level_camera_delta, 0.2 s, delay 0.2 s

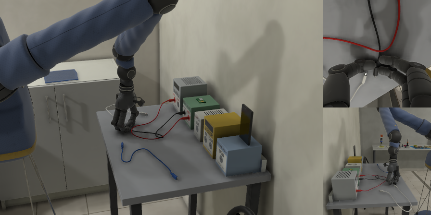R -154 776 1511, -4 100 2, -52 0 -85, 6, tips 0 -15 158, 15 14 159, -15 12 160. Camera 778, 0 41 91, 100 0 0

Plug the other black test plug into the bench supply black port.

R500503500500500500501t500498500i500495501m500501500
